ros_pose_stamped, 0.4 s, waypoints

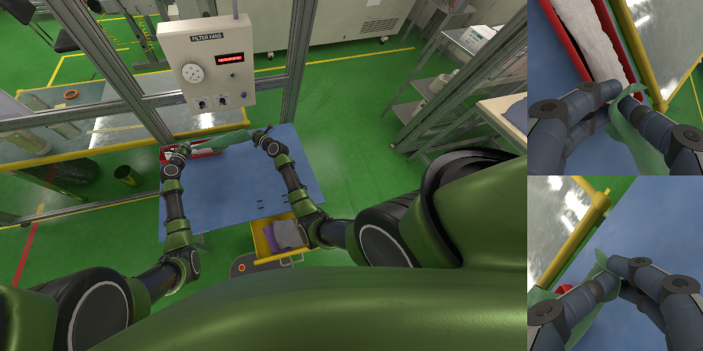R 709 -126 993, 71 0 -70, -50 -70 -51, 0, tips 0 -4 146, 12 2 147, -12 6 147. L 708 228 993, 71 0 -70, 61 -50 62, 0, tips 0 7 145, 12 -3 147, -12 -6 147. Base. Camera 96 -15 1734, 45 -11 -88, -23 -97 0
right_pose: {position: {x: 0.7085, y: -0.1264, z: 0.9928}, orientation: {x: -0.850, y: 0.358, z: -0.355, w: 0.151}}
right_gripper: {position: 0.0000}
right_thumb: {thumb_x: 0.0000, thumb_y: -0.0042, thumb_z: 0.1459}
right_index: {index_x: 0.0115, index_y: 0.0019, index_z: 0.1469}
right_middle: {middle_x: -0.0115, middle_y: 0.0065, middle_z: 0.1471}
left_pose: {position: {x: 0.7075, y: 0.2279, z: 0.9932}, orientation: {x: 0.799, y: 0.461, z: 0.336, w: 0.192}}
left_gripper: {position: 0.0000}
left_thumb: {thumb_x: 0.0000, thumb_y: 0.0066, thumb_z: 0.1450}
left_index: {index_x: 0.0115, index_y: -0.0030, index_z: 0.1472}
left_middle: {middle_x: -0.0115, middle_y: -0.0059, middle_z: 0.1472}
base: {forward: 0.0000, left: 0.0000, turn_left: 0.000}

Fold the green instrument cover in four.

right_pose: {position: {x: 0.7322, y: -0.1297, z: 1.0165}, orientation: {x: -0.842, y: 0.356, z: -0.372, w: 0.159}}
right_thumb: {thumb_x: 0.0000, thumb_y: 0.0187, thumb_z: 0.1328}
right_index: {index_x: 0.0115, index_y: -0.0157, index_z: 0.1374}
right_middle: {middle_x: -0.0115, middle_y: -0.0106, middle_z: 0.1388}
left_pose: {position: {x: 0.7311, y: 0.2261, z: 1.0169}, orientation: {x: 0.791, y: 0.457, z: 0.352, w: 0.202}}
left_gripper: {position: 0.0004}
left_thumb: {thumb_x: 0.0000, thumb_y: -0.0152, thumb_z: 0.1329}
left_index: {index_x: 0.0115, index_y: 0.0153, index_z: 0.1376}
left_middle: {middle_x: -0.0115, middle_y: 0.0121, middle_z: 0.1377}
base: {forward: 0.0000, left: 0.0005, turn_left: 0.000}
